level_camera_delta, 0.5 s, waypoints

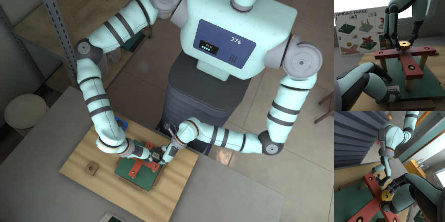R -9 897 264, -1 100 1, 98 1 -20, 21, tips 12 21 104, 19 55 106, 4 54 105. L 50 978 296, -56 81 17, 13 -12 98, 18, tips 13 -18 104, 12 -60 106, 5 -37 63. Base. Camera 1041, 9 88 46, 100 -10 0

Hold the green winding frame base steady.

R501503500499606499486t505517495i499489497m500496498 L500504500501500499502t500500500i498497500m500500500
